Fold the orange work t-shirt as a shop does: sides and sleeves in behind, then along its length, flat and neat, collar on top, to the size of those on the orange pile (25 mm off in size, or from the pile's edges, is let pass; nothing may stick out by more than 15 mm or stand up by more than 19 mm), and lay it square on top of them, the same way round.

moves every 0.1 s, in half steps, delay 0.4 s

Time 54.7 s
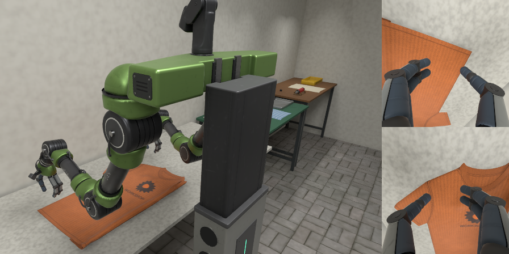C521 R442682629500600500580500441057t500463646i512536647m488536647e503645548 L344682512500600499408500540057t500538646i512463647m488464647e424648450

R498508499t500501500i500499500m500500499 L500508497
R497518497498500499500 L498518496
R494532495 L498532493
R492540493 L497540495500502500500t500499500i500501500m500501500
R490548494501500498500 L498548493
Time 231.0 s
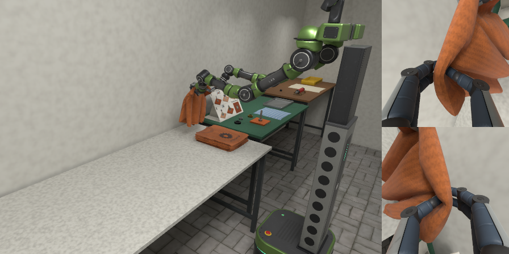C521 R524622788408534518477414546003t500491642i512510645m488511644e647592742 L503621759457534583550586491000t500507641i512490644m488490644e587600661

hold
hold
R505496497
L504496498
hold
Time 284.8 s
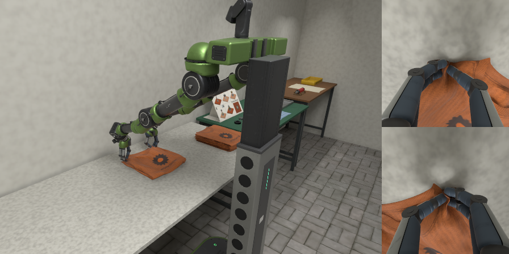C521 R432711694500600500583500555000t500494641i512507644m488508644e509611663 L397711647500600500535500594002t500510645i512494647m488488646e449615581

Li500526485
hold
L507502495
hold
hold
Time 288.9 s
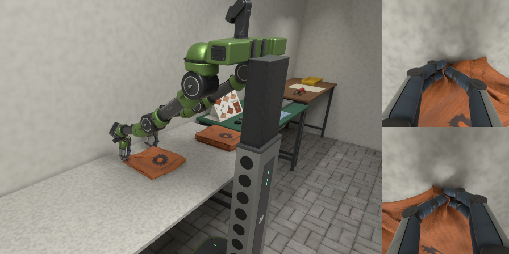C521 R433709694496600499580503560000t500494641i512506644m488508644e518624658 L398709646500600504540497592000t500506644i512494646m488492644e455625575

R524464484507468519500 L520466483518532513500
R523466483509466521500 L521468481517534514500
R524466481510464522500 L524468481518534516500
R526470483510462522500 L524468481518536516500
R526470483512462523500 L523470480519538514500
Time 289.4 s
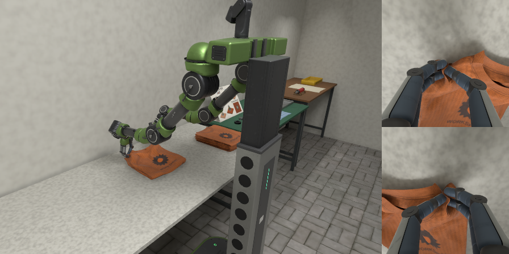C521 R437700690483599500566511574000t500494641i512506644m488507644e529635652 L401700643496599517558489581000t500506644i512494646m488492644e462634567

R524472484512462523500 L523472480521538515500
R523474483512462523500 L523474480520538517500
R523476483512462523500 L525476480520538517500
R526476483512462523500 L524476478520538517500
R527476484514462520500 L524478478518538519500
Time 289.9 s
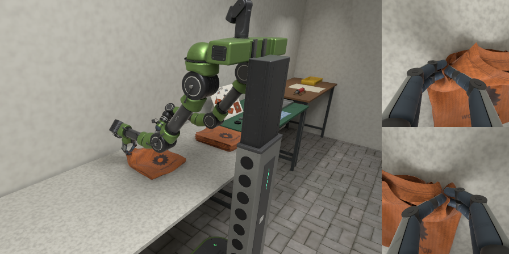C521 R442694687469595501544514589000t500494641i512506643m488507644e536640649 L405694640492595530576487564000t500506644i512494646m488492644e467639561

R526476483517462520500 L524478478516536522500
R527478481520464517500 L525478480513536525500
R525480480521466518500 L525480480510534525500
R526482483520468517500 L524480481510534525500
R524482484520468517500 L524482481512532523500
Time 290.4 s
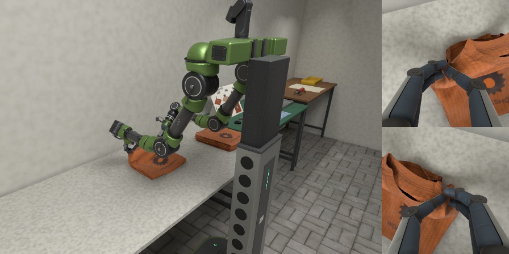C521 R446689684453588499516510598000t500494641i512506643m488507644e542644646 L410689636490588546592490538000t500506644i512495646m488492644e471643556

R524484484521468515500 L521484481512532523500
R523484483519470514500 L521486481510530522500
R522486484518472513500 L520486483509528521500
R522488484515474513500 L520488483508526518500
R519490487515476513500 L519490484508524518500
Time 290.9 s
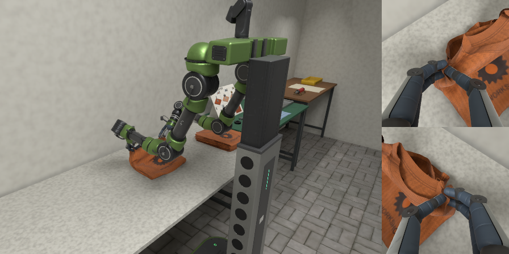C521 R451685680442582498491496599000t500494640i512506643m488507644e547647643 L415685633488582556599505514000t500506644i512495646m488492644e476646552

R519492487514478512500 L515490486507520517500
L512494489505514510500
R507496495505492504500
hold
hold
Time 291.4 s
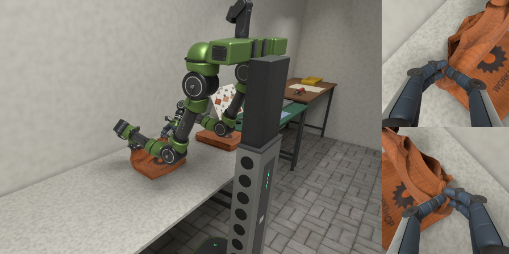C521 R455682677435576496472481594000t500494640i512506643m488507644e551649639 L419682630489576564598519495000t500506644i512495646m488492644e480648549

hold
hold
hold
hold
hold
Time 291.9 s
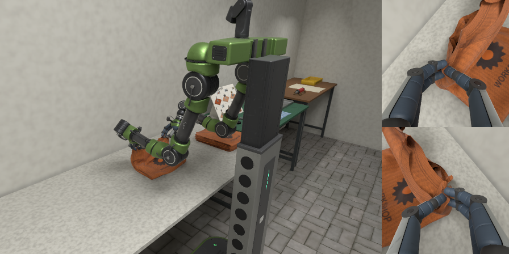C521 R456682676432574495467476591000t500494640i512506644m488507644e553649638 L420682628490574567597523489000t500506644i512495646m488492644e481649548

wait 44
R500496500 L501496498
R500488500e497490503 L501488498e499490502
R501476498e497476503 L501474498e499476502
R503460500e499460502 L501458498e499460502
R504444498e499450502 L501444498e499450502
R503434500e497446503 L501436498e497446503
R501438498e497446503 L501438498e497446503
R501442498e497446503 L501442498e499446502
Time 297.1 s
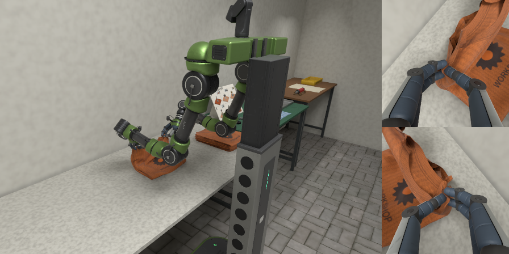C521 R456680676433574495467476591000t500494640i512506643m488507644e552648639 L420680628490574567597523489000t500506644i512495646m488492644e481648548

R501446498e497446503 L501446498e499446502
R503446500e497446503 L501446498e499446502
R503446500e497446503 L501446498e499446502
R503446500e497446503 L501446498e499446502
R501444498e497446503 L501444498e499446502
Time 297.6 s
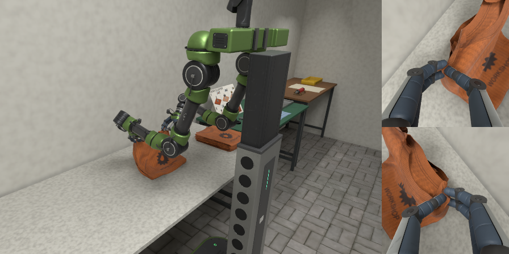C521 R456668676433574495467476591000t500494640i512506643m488507644e552637639 L420668628490574567597523489000t500506644i512495646m488492644e481637548

R501446498e497446503 L501446498e499446502
R501444498e497446503 L501444498e499446502
R501446498e499446502 L501446498e499446502
R503448500e499446502 L501448498e499446502
R503454500e499446502 L503454497e500446500
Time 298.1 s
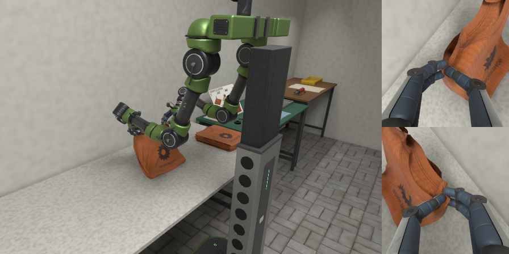C521 R456657676433574495467476591000t500494640i512506643m488507644e552626639 L420657629490574567597523489000t500506644i512495646m488492644e481626548

R504468498e500456500 L503468497e500456500
hold
hold
R501496498 L501496498
hold
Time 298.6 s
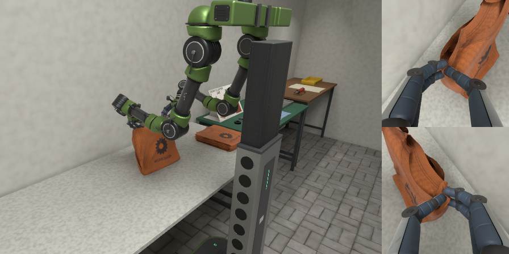C521 R456646676433574495467476591000t500494640i512506643m488507644e552615639 L420646629490574567597523489000t500506644i512495646m488492644e481615548

hold
hold
hold
hold
hold
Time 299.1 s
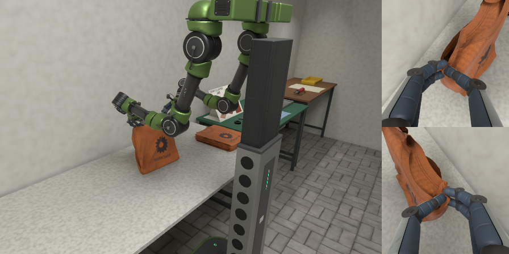C521 R456644676433574495467476591000t500494640i512506644m488507644e553612639 L420644628490574567597523489000t500506644i512495646m488492644e481611548

R503498500
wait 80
R501492498507498501500 L503492500499502507500
R503486497511496502500 L503486500500504513500
R503480497520492504500 L503480500500508521500
R505474497524490505500 L503474500501508527500
R504470498530490508500 L503470500499510531500
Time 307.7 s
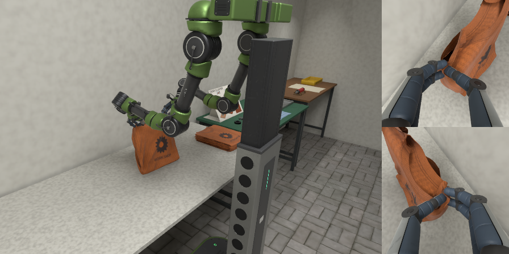C521 R456644676433574495467476591000t500494640i512506644m488507644e553612639 L420644628490574567597523489000t500506644i512495646m488492644e481611548

R504464498533488508500 L503466500500512534500
R503464497536488507500 L503462500500512537500
R503464497536488507500 L501464498500512537500
R503466497535488509500 L503466500501512535500
R505468497530488508500 L503468500501510533500
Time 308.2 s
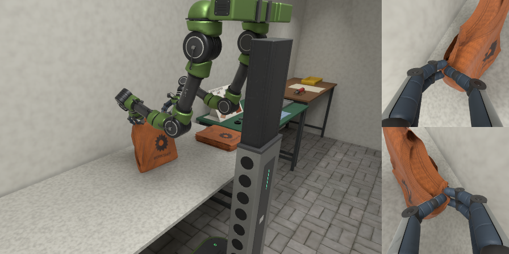C521 R456640676431572502464463586000t500494640i512506644m488507644e554613636 L420641629482572567592537485000t500506644i512495646m488492644e484612547

R504474498526490507500 L501472498501508527500
R504478498520494504500 L501478498500506521500
R501486498514496502500t500521487 L501486498498504514500
hold
L501496498
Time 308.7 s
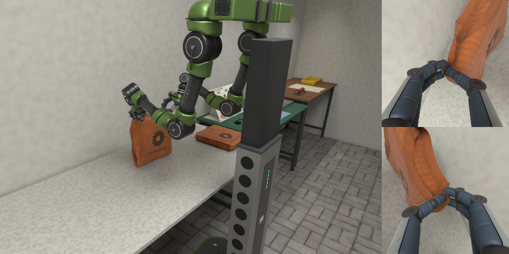C521 R456633676426566513460441570000t500494640i512506644m488507644e557614632 L420633629470565569577559477000t500506644i512495646m488493644e489614546

hold
hold
hold
hold
B496500500
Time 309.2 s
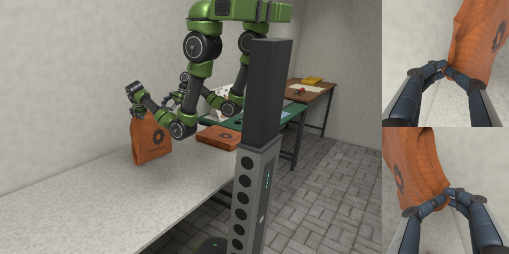C521 R456631676424563517459434563000t500494640i512506644m488507644e558614631 L420631629466563570571566475000t500506644i512495646m488493644e490614545

B484500500
B468500500
B455500499
B447500499
B446500499
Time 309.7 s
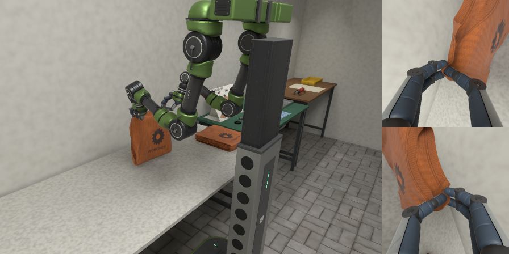C521 R456631676424563517459434563000t500494640i512506644m488507644e558614631 L420631629466563570571566475000t500506644i512495646m488493644e491614545

B452500500
R495504506 B464500500
B480500500
hold
hold
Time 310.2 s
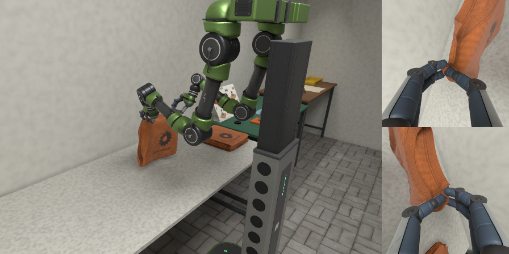C521 R479630659424563517459434563000t500494640i512506644m488507644e581614614 L442630613466562570570567475000t500506644i512495646m488493644e513614528

hold
hold
hold
hold
hold
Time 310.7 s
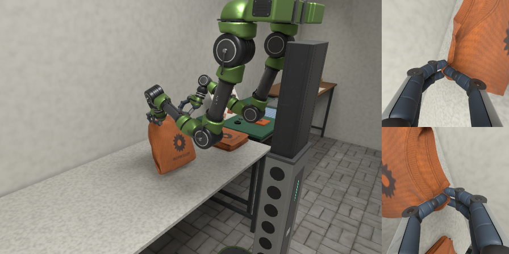C521 R483631656424563517459434563000t500494640i512506644m488507644e584614611 L446631609466563570571566475000t500506644i512495646m488493644e517614525

hold
hold
hold
hold
hold
